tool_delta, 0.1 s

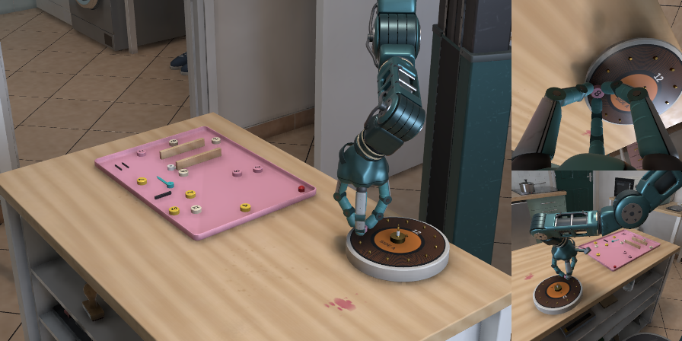R 183 807 1383, 0 100 0, 77 0 -64, 18, tips 0 -15 152, 15 9 152, -17 10 152. Base. Camera 860, -1 45 89, 100 2 0

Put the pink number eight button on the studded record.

R500499505500500500485t500502499i497498498m504498498 B500500500
